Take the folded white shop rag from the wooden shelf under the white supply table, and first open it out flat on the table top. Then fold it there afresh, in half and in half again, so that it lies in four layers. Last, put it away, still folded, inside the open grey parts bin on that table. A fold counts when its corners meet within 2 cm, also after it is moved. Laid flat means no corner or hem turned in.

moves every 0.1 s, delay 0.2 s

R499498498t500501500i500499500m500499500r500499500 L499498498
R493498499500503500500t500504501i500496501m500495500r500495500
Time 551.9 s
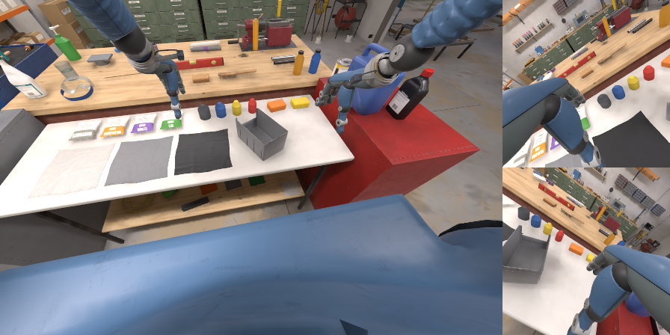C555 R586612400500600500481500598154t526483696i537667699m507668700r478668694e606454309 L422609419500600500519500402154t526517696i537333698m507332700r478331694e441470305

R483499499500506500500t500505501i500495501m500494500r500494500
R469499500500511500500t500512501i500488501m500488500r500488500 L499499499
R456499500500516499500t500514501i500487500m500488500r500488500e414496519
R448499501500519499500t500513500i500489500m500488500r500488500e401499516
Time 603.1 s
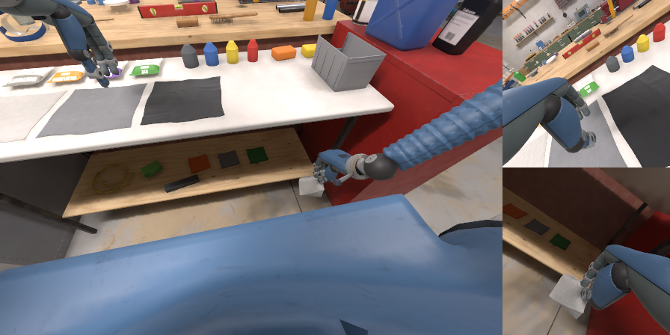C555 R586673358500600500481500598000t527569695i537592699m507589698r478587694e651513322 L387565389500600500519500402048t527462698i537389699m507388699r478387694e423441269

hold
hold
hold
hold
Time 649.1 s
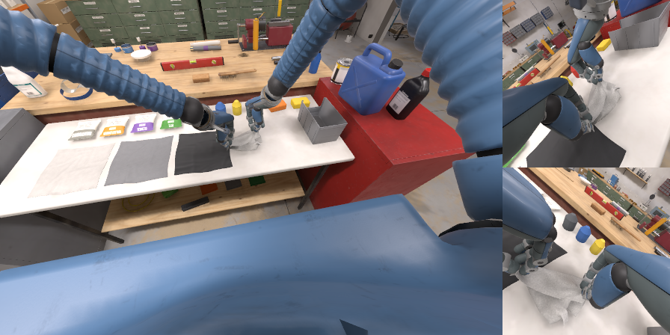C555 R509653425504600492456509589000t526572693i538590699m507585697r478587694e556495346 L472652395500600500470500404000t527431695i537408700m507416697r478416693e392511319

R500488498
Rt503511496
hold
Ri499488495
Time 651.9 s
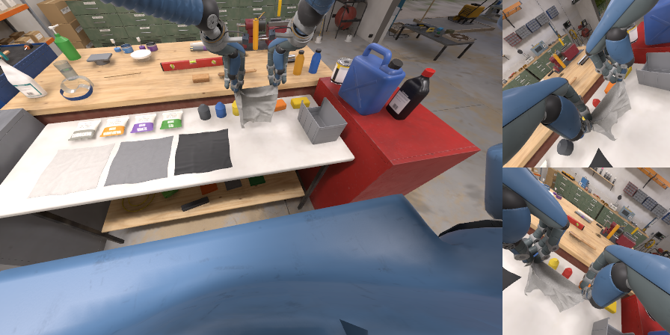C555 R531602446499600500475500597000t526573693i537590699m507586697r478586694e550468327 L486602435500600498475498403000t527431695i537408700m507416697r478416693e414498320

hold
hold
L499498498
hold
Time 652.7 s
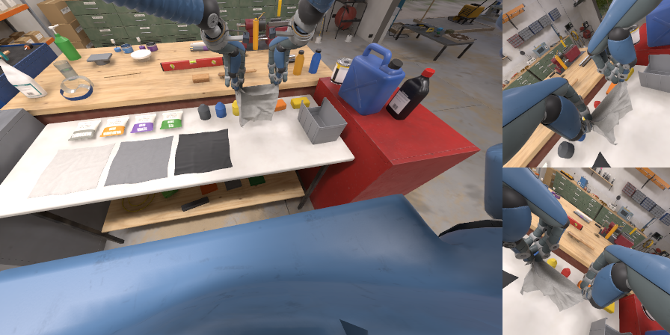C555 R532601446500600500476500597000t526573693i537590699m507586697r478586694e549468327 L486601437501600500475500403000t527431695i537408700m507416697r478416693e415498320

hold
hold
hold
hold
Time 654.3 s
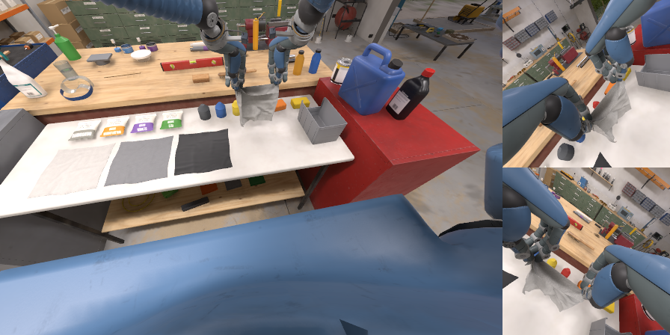C555 R532601446500600500476500597000t526573693i537590699m507586697r478586694e549468327 L486601437500600500470500405000t527431695i537408700m507416697r478416693e414499320

L499499499500523499500
L499499499500524499500
L499499499500524499500
L499499499500524499500
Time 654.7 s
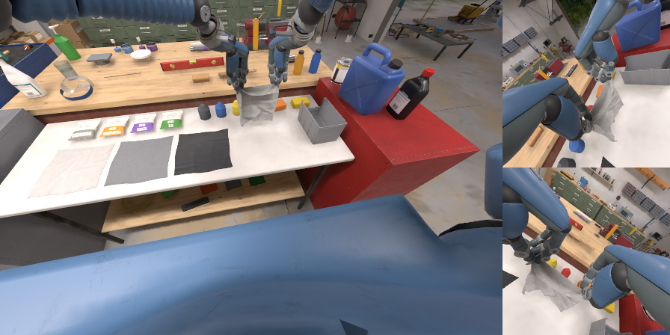C555 R532601446500600501476500597000t526573693i537590699m507586697r478586694e549468327 L487601437499600500447500415000t527431695i537408700m507416697r478416693e407508322

L500499499500523499500
L500499499500523499500
L500499498500524500500
L500499498500524500500
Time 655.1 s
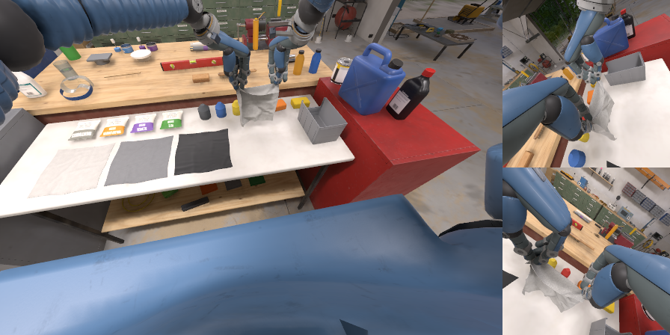C555 R532601446500600501476500597000t526573693i537590699m507586697r478586694e549468327 L487601438500600500426500433000t527431695i537408700m507416697r478416693e406520325

L500499497500524500500
L500500496500521500500
L500500495499517500500
L500500492499513500500
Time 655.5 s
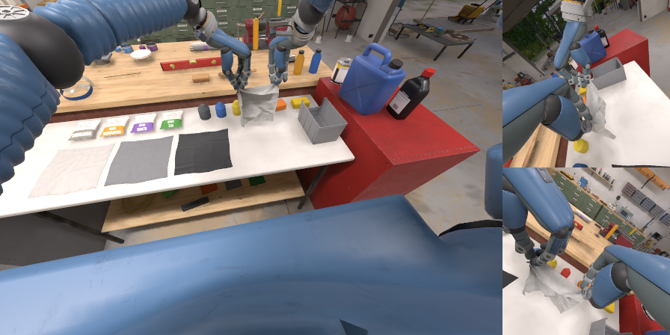C555 R532601446500600501476500597000t526573693i537590699m507586697r478586694e549468327 L487601438500600500410500456000t527431695i537408700m507416697r478416693e414529328

L500499490499508501500
L500499489
hold
hold
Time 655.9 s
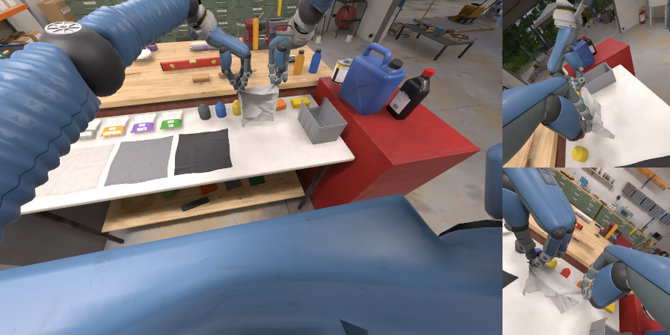C555 R532601446500600500476500597000t526573693i537590699m507586697r478586694e549468326 L487602438502600499405501470000t527431695i537408700m507416697r478416693e429534329

R499498498
hold
hold
hold
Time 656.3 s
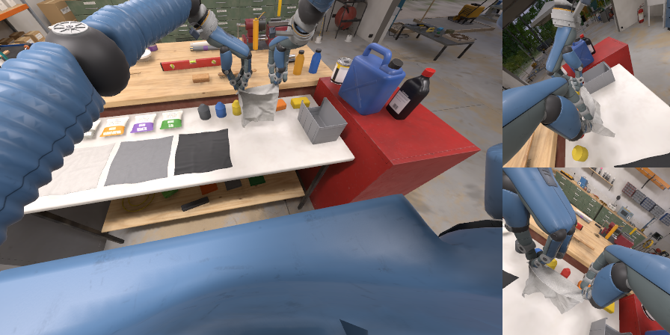C555 R532601446500600500476500597000t526573693i537590699m507586697r478586694e549468327 L487602438500600499404500471000t527431695i537408700m507416697r478416693e431534330

hold
hold
hold
hold
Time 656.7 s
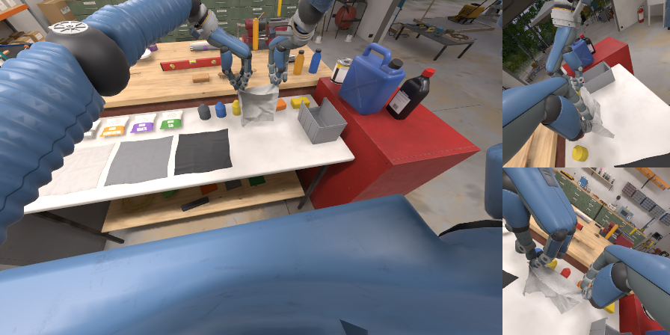C555 R532601446500600500476500597000t526573693i537590699m507586697r478586694e549468326 L487602438500600499404499471000t527431695i537408700m507416697r478416693e431534330

hold
hold
hold
hold
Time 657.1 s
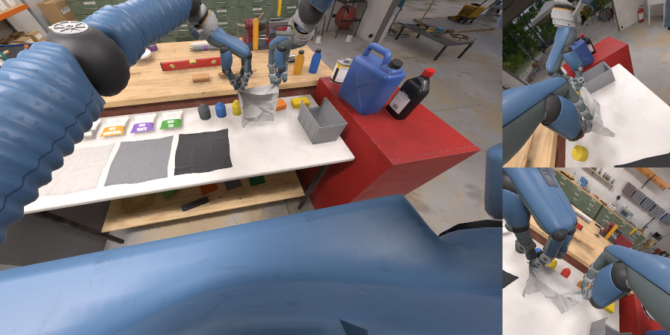C555 R532601446500600500476500597000t526573693i537590699m507586697r478586694e549468326 L487602438500600499404499471000t527431695i537408700m507416697r478416693e431534330

hold
hold
hold
hold
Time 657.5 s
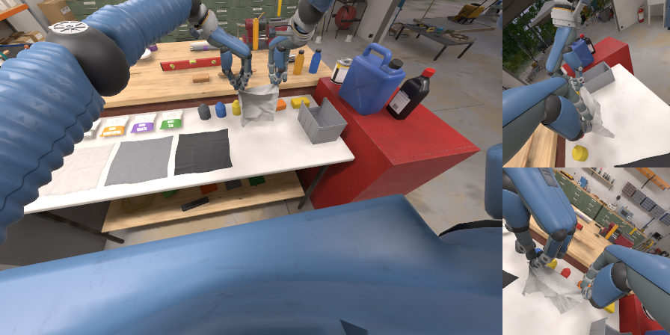C555 R532601446500600500476500597000t526573693i537590699m507586697r478586694e549468326 L487602438500600499404499471000t527431695i537408700m507416697r478416693e431534330

hold
hold
hold
R499499498 L497499489502504500500
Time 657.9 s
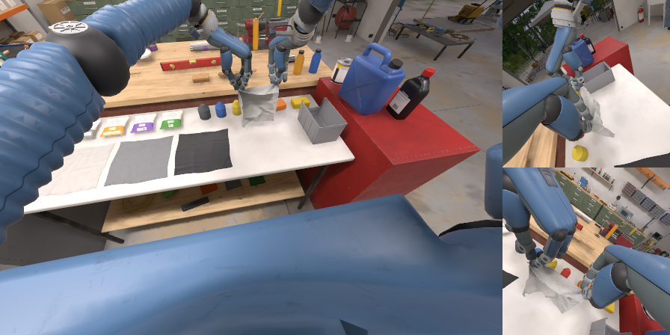C555 R532601446500600500476500597000t526573693i537590699m507586697r478586694e549468326 L487602438500600499404499471000t527431695i537408700m507416697r478416693e431534330

R498500498 L497500487503508501500
R496501497 L496501485506513502500
R495501496 L496501484507517504500
R495502495 L495502483508520504500
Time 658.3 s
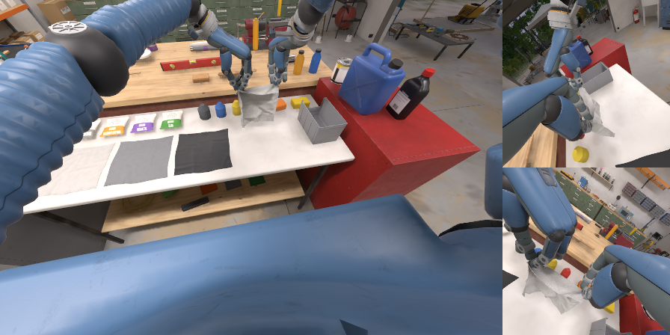C555 R531601446500600500476500597000t526573693i537590699m507586697r478586694e549468327 L487602437499600501403500476000t527431695i537408700m507416697r478416693e431534330

R494502494 L495501484508521504500
R495502495 L496502484508522504500
R495502495 L495502484508521505500
R494502496 L494502485508521505500
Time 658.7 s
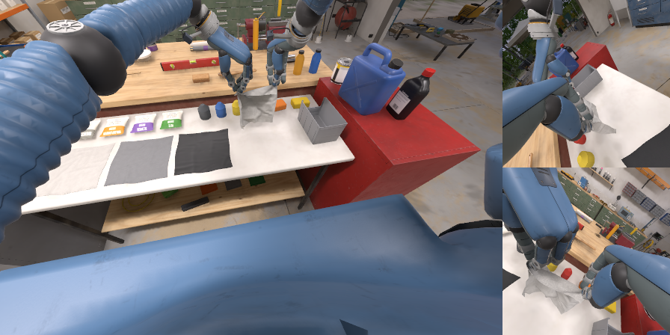C555 R530602445500600500476500597000t526573693i537590699m507586697r478586694e548468327 L486603436496599511400497498000t527431695i537408700m507416697r478416693e430533330

R494502495 L494502484508520505500
R494501496 L494502486507518504500
R496500496 L495501487505514503500
L497499490503509502500
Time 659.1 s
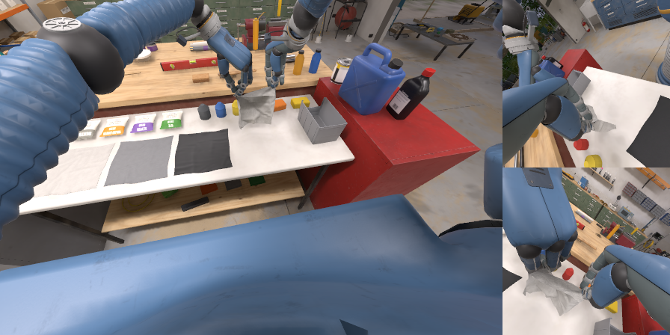C555 R528604444500600500476500597000t526573693i537590699m507586697r478586694e548468326 L485604434495597522403490522000t527431695i537408700m507416697r478416693e429533330

R499499498 L498499492
hold
hold
hold
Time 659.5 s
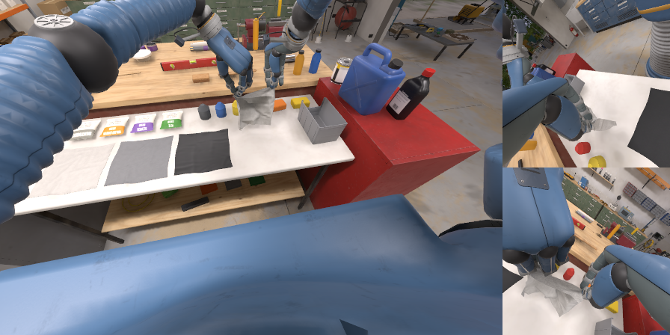C555 R527604444500600500476500597000t526573693i537590699m507585697r478586694e547468326 L484605433495596526406487531000t527431695i537408700m507416697r478416693e427532330

hold
R500498498
hold
R500498497 L498498493
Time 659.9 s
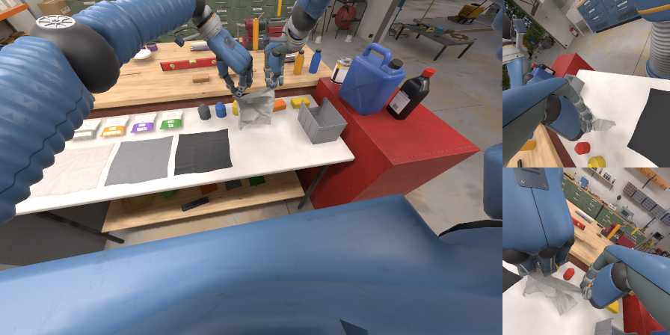C555 R527604444500600500476500597000t526573693i537590699m507585697r478586694e547468326 L484605433495596526406487531000t527431695i537408700m507416697r478416693e428532329

hold
L498498493
hold
hold
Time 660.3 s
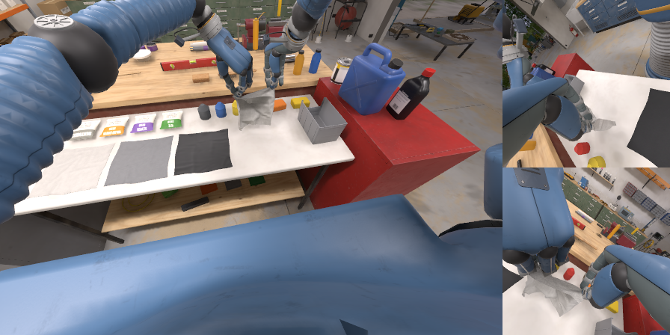C555 R527604443500600500476500597000t526573693i537590699m507585697r478586694e548468326 L484605433495596526406487531000t527431695i537408700m507416697r478416693e427532329

hold
hold
hold
hold
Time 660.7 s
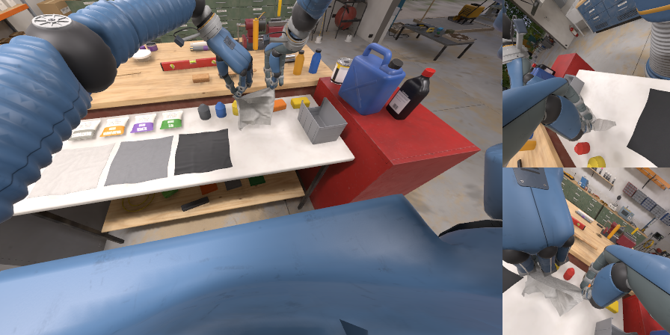C555 R527604443500600500476500597000t526573693i537590699m507585697r478586694e548468326 L484605433495596526406487531000t527431695i537408700m507416697r478416693e426532329

R503503499 L502503495501497499500e504512500
R507508499 L506509495502493498500
R513516499 L512517495503489497500
R518521499 L517521494503485496500
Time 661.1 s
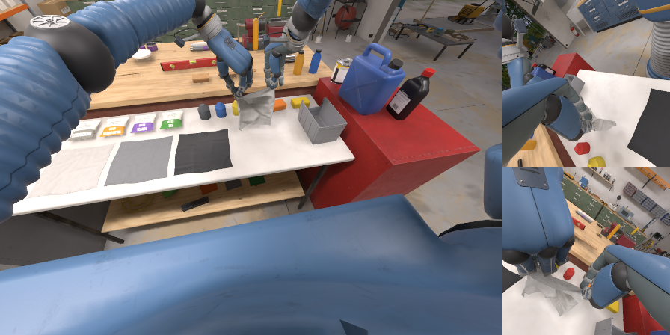C555 R528605444500600500476500597000t526573693i537590699m507585697r478586694e548468327 L485605433495596526405487529000t527431695i537408700m507416697r478416693e426532330

R524523499499500500500 L524522493503483494500
R527523499498500500500 L528522492502482493500
R529522498497500500500 L530520490502482492500
R530520496496501499500 L530520488501482493500e490511498
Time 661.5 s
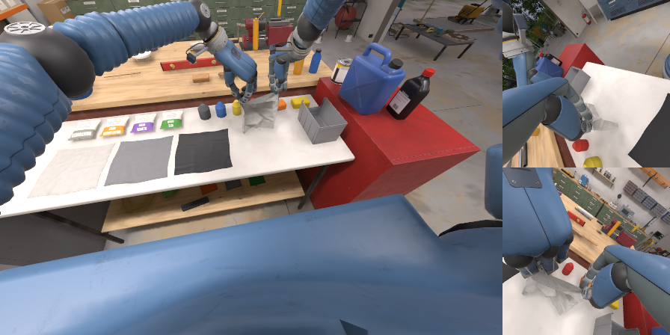C555 R534612444501600500475500597000t526573693i537590699m507585697r478586694e555471330 L491613432493596528401489512000t527431695i537408700m507416697r478416693e415534328

R529520491496501499500 L530520484500483493500e494512500
R526521486496500499500e506517514 L529521480497485493500e499510500
R523522480496500499500e507516512 L525522474495486494500e500509500
R520524475496500498500e506515510 L521523470494487494500
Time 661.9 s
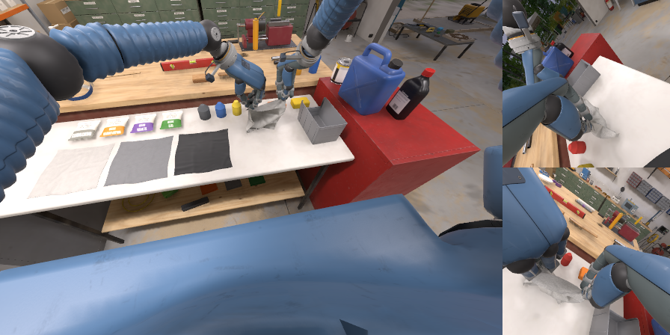C555 R544620442501600495476505597000t526573693i537590699m507585697r478586694e561475335 L501621428494596527400496491000t527431695i537408700m507416697r478416693e409535327

R516525471496500498500 L517524467493488495500
R512526469496500498500 L513525465492489495500
R509526467495500499500 L510526464491489495500
R507527467495500499500 L508527464490489496500
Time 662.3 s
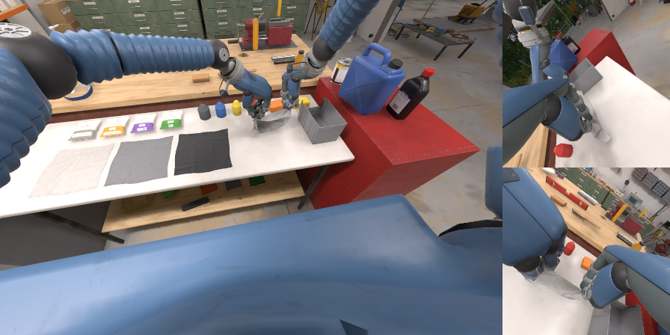C555 R550628434503600490476510597000t526573693i537590699m507585697r478586694e566476336 L508629419496598519403501476000t527431695i537408700m507416697r478416693e406534327

R507528467495500499500 L507527464490489496500
R506527467495500498500 L507527465490490497500
R506527468494500498500 L506526465491490498500e502509501
R505525469493500498500 L505525466491490498500e505507502
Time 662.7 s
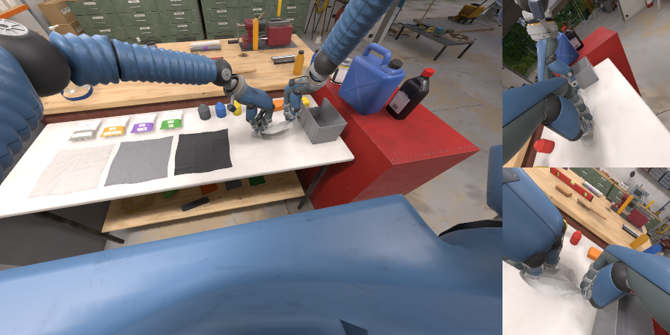C555 R553638424504599485476515596000t526573693i537590699m507585697r478586694e572478338 L512639407499600508407502463000t527431695i537408700m507416697r478416693e405532327

R505525470493500499500 L504524467491490498500e506505502
R504524469493500499500 L504524468491490498500e509501502
R505521470493500498500 L505521468492490499500e511501503
R505517471493500498500 L505518469493490500500e511497502
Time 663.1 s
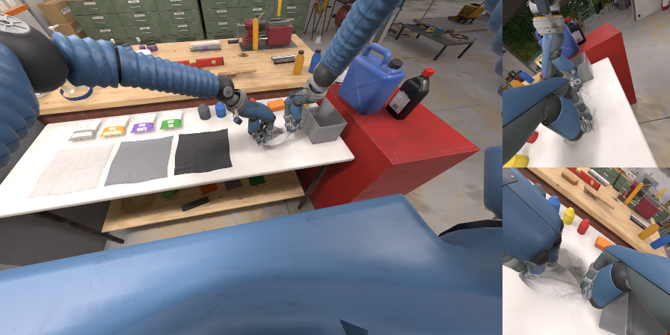C555 R555647413505597478476523594000t526573693i537590699m507585697r478586694e572481340 L513647396501600497412500452000t527431695i537408700m507416697r478416693e405530327

R505513472493500498500 L505513470494491500500e513493502
R505510473493500498500 L504510473494492500500e515492502
R504509476494500498500 L505509476495493500500e519490502
R503510480 L505510479497493501500e526486502
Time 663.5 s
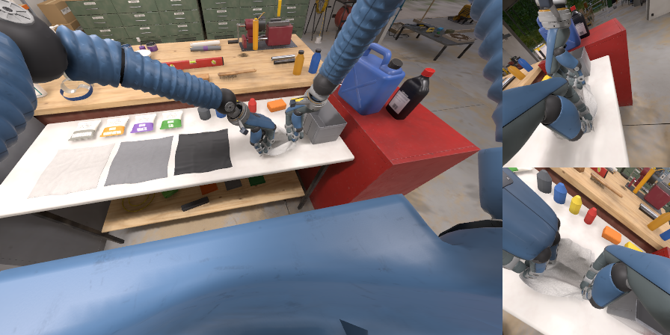C555 R557652405507596471477529593000t526573693i537590699m507585697r478586694e569483341 L515654387503599490418497443000t527431695i537408700m507416697r478416693e409526327

R502512487501500500500 L503511487501494502500
R501512495505500501500 L502512492503496502500
R500510500506500501500 L501510497504498502500
R499507502505500501500 L500507497503499502500
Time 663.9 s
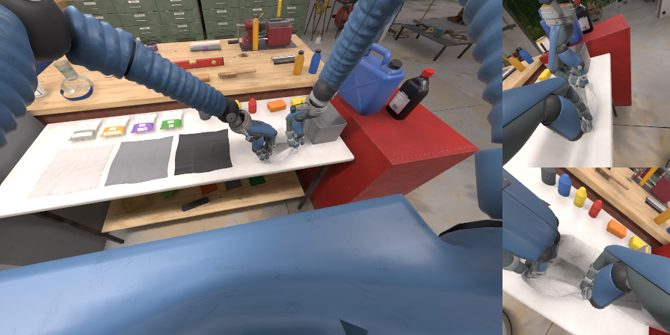C555 R558657398508594468477533592000t526573693i537590699m507585697r478586694e568485342 L517658380504599487423495436000t527431695i537408700m507416697r478416693e418518327

R498504500503500501500
L498501497
hold
hold
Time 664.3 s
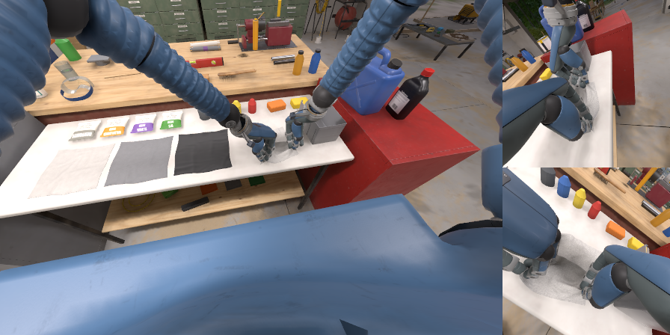C555 R557660399507596473477528593000t526573693i537590699m507585697r478586694e578487344 L516661381503599490424496435000t527431695i537408700m507416697r478416693e432509326

hold
R500498499
hold
hold
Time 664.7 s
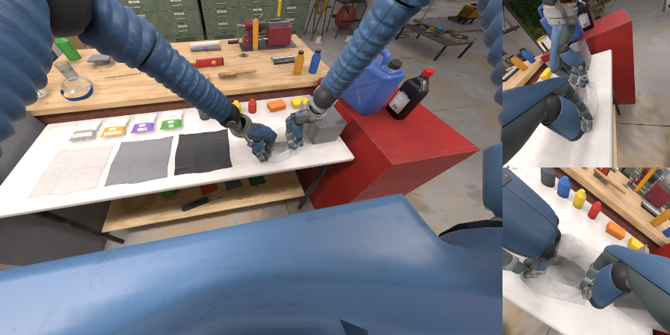C555 R557660399507596473477528593000t526573693i537590699m507585697r478586694e580488344 L516661381502599490424495435000t527431695i537408700m507416697r478416693e433509326

R499498500
hold
hold
hold
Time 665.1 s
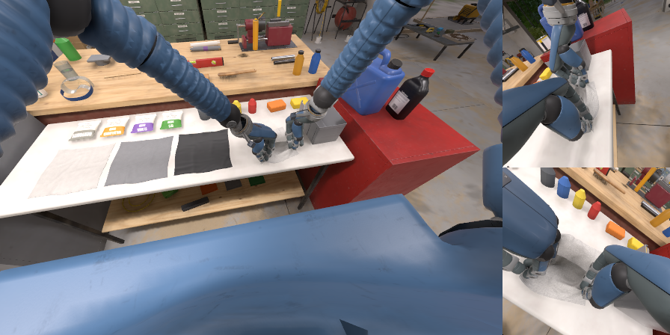C555 R557660399507596473477528593000t526573693i537590699m507585697r478586694e580488344 L516661381502599490424495435000t527431695i537408700m507416697r478416693e433509326

R501501496505500501500 L503502492502500500500
R501502495510500502500 L503504492503500500500
R502503494513500503500 L501502496506500501500e572483485
R502503495516500505500e584537495 L499500499507499502500e558489486
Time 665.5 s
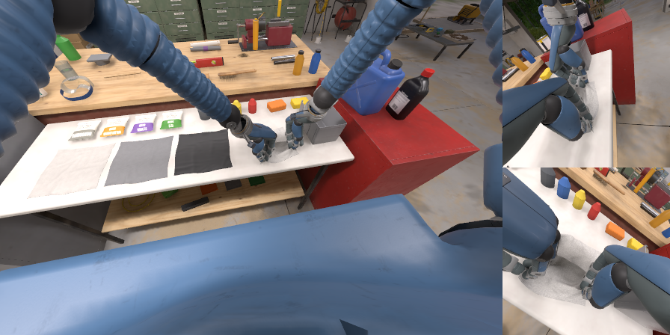C555 R558661399507597475476526594000t526573693i537590699m507585697r478586694e583488344 L517662380503600491424496435000t527431695i537408700m507416697r478416693e436508325

R500504496519500506500e580545493 L497500500508499503500e536496491
R499503495516500506500t502508498i499489497m500499500r500501500 L496501498507499503500t502487495i499514495m500501499r500499500e511502498
R498501494511500504500t501498501i500494498m500502501r500503500 L495502496504500502500t500496499i500509497m500499501r500497500e497506503
R499500494t501484504i500504500m500510502r500511500 L496501494t500512502i500498499m500490502r500489500e492507505
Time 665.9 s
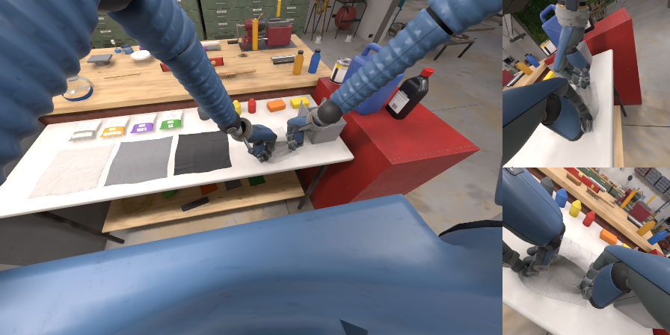C555 R557662399503600494476507597000t526573693i537590699m507585697r478586694e608496342 L516662381502600499425500434000t527431695i537408700m507416697r478416693e457501320

R500500492t500484504i500506501m500505502r500507500 L496500493t499512503i500499500m500493502r500493500e489506505
R501499492t500482503i500510501m500511501r500510500 L497500492t500518502i500492500m500488501r500489500e488505505
R501499491t500492502i500505501m500503501r500502500 L497499492t500509501i500495500m500496500r500497500e488505505
R501499491t500487501i500509501m500509501r500508500 L497500492t500512500i500491499m500492500r500493500e488505505
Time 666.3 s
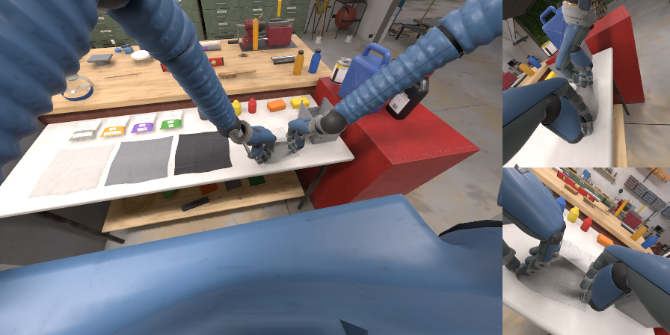C555 R557663398501600501476499597007t526560697i537593699m507592699r478594694e619503340 L515663380501600502425501434007t526440697i537407700m507408699r478407693e458500319

R501500491t500493500i500502500m500501500r500501500 L497500493t500506501i500498500m500499500r500499500e488505505
R501500491t500486500i500506500m500507500r500507500 L497500493t500511500i500495500m500494500r500494500e488506505
R502500491t500494500i500501500m500501500r500501500 L497499492t501508501i500499501m500497501r500497500e488506505
R502500491t501488500i500508500m500507500r500507500 L497500492t501511500i500496500m500494500r500494500e488506505
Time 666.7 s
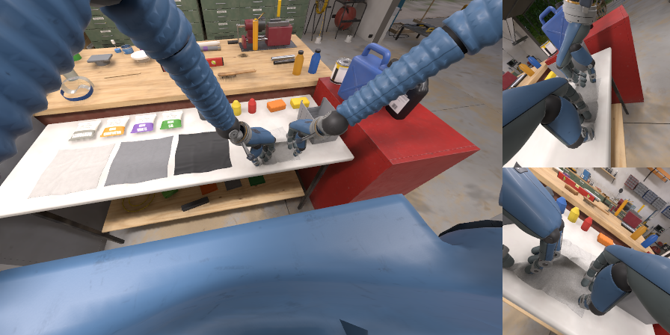C555 R558663396500600501476499597024t526549698i537600700m507599700r478600694e621503340 L514663378500600501425501434024t526450698i537400699m507402699r478401693e456500319

R502499490t500493501i500505500m500502500r500502500 L497500492t501508501i500498500r500497500e488505505
R501499490t500488500i500510500m500507500r500507500 L496500493t500509500i500495500m500493500r500495500e488507506
R501499491t500493500m500504500r500503500 L496500492m500493501e488506505
R501500492t500491500i500506500m500507500r500506500 L496500493t500507500i500495500m500492501r500495500e488506505
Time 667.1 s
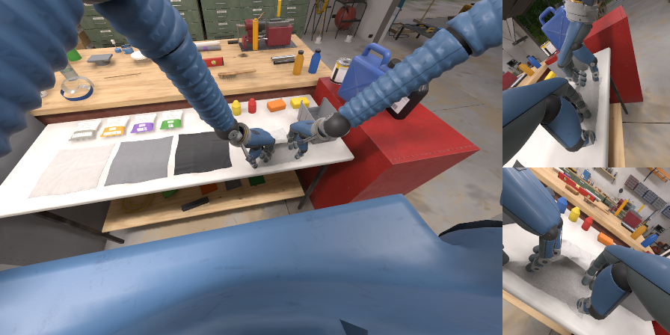C555 R558663393500600501476499597039t526540698i537606700m507604700r478605694e622503339 L513663376500600501425501434036t526459698i537397700m507397699r478396693e455499320

R501499492i500501500r500504500 L496500492t501506501i500496500m499492501e488506505
R501499491t500493500i500503500m500506500r500506500 L497500493t501507501i500494500m499491501r500496500e488506505
R501499491i500504500m500504500 L497500492t501507501m499492501r500496500e488506505
R501499491t500494500i500505500m500505500r500505500 L497500492t500507501i500497500m500493501r500496500e489506505
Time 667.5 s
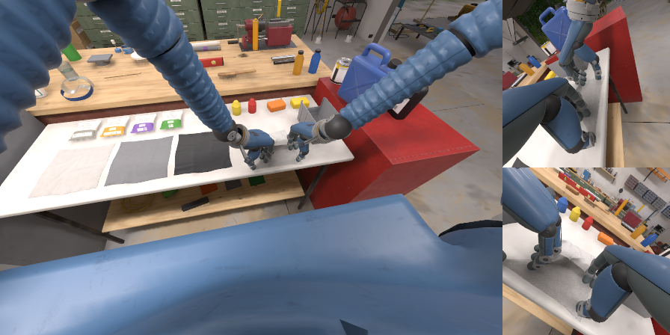C555 R559663391500600501476499597054t526532698i537612700m507611700r478612694e624504338 L512663375500600502425501434048t527464698i537391700m507389699r478390693e453499320

R502499492i500505500m500505500 L497500492i500498500m500493501r500496500e489506505
R502499492t500495500i500506500m500506500r500504500 L497500493t500507500i500497500m500494500e490505504
R501499491m500503500r500503500 L497500493t500502500i500498500r500498500e491506504
Rt501498501i500501500 L497500494m501498500e493505503
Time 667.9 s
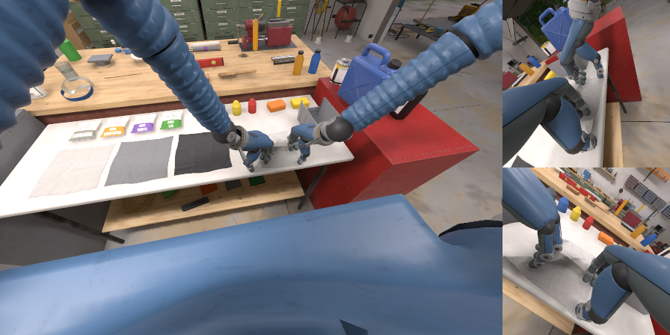C555 R560663389500600501476499597064t526527697i537617699m507617699r478617694e625504338 L511663373500600502425501434059t526469698i537387700m507382700r478385693e451498320

R500499495t500503501i500498500m500499500r500495500 L498500495t500499500m501500501e494505503
R500496497t500509500i500496500m500497500 L499496496t500498500m501502501e495503502
R500490498t501513499i500494500m500496500 L499491497t500497500m500503501e494499501
R499481499t501512498i500494499r500498500 L499481498t500496500m500504500e491492498
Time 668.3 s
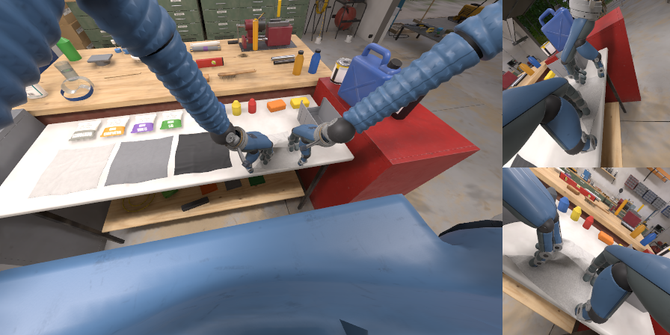C555 R560663387500600501476500597065t527527698i537619699m507619699r478617694e626504337 L511663372500600502425501434062t526470698i537385700m507379700r478384693e450498320

R499471500t500498500i500502500m500502500r500505500 L499472500t500499500m500502500e487485496
R499468502500500500500t499494501r500505500 L497468502500497500500t500498500i500502500m500502499r500505500
R499470504t499494501i500503501m500501500r500503500 L496471504500491500500t500495499i500504499m500502499r500506500
R500476507 L494477506500485500500t500498500i500501500e518483487
